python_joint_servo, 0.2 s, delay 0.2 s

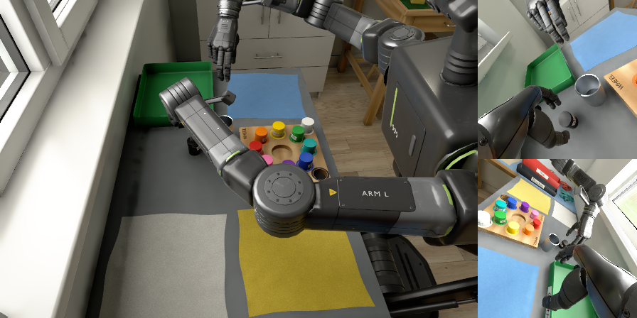R joints 84 69 -52 89 114 -89 -53, 490 -360 143, 0 0 -100, 26 97 0, 78, tips 15 0 124, 24 93 126, 6 94 126, -10 40 66, -21 39 59. L joints 98 -1 -82 56 96 -60 -25, 589 -153 72, 0 0 -100, -21 98 0, 54, tips 15 -12 124, 24 -81 125, 6 -81 125, -10 -41 66, -22 -39 60. Torso joints 153. Base. Camera 476 502 687, -1 -67 -74, -100 1 0
right.servo_j([1.458, 1.212, -0.916, 1.561, 1.984, -1.548, -0.931])
right.gripper.move(0.078)
right.move_thumb(0.015, 0.000, 0.124)
right.move_index(0.024, 0.093, 0.126)
right.move_middle(0.006, 0.094, 0.126)
right.move_ring(-0.010, 0.040, 0.066)
right.move_little(-0.021, 0.039, 0.059)
left.servo_j([1.706, -0.023, -1.425, 0.972, 1.684, -1.048, -0.437])
left.gripper.move(0.054)
left.move_thumb(0.015, -0.012, 0.124)
left.move_index(0.024, -0.081, 0.125)
left.move_middle(0.006, -0.081, 0.125)
left.move_ring(-0.010, -0.041, 0.066)
left.move_little(-0.022, -0.039, 0.060)
torso.move(0.153)
base.move(0.000, 0.000, 0.000)

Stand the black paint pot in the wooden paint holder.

right.servo_j([1.460, 1.213, -0.915, 1.561, 1.985, -1.550, -0.930])
right.move_index(0.024, 0.092, 0.126)
right.move_little(-0.021, 0.040, 0.059)
left.servo_j([1.691, -0.038, -1.509, 0.932, 1.741, -0.977, -0.480])
left.move_ring(-0.010, -0.041, 0.067)
left.move_little(-0.021, -0.039, 0.059)
